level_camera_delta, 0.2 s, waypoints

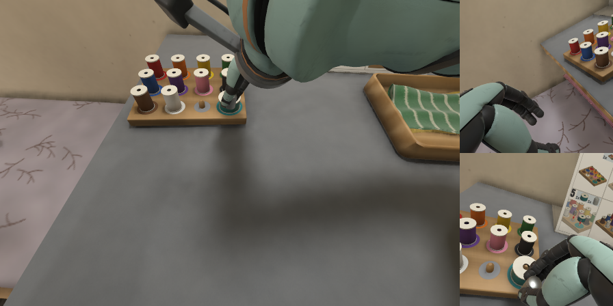R 0 189 238, -41 91 11, 39 6 92, 11, tips 13 26 104, 18 48 105, 4 51 105. L -366 155 150, 32 95 1, 4 -1 -100, 36, tips 13 -15 104, 18 -64 105, 3 -64 105. Base. Head 0 28. Camera 271, 0 83 56, 100 0 0

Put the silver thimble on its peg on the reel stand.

R465505511500500501489t501508498i500496499m500496498 L500500500500500500501t500499500m500499500 B500500500
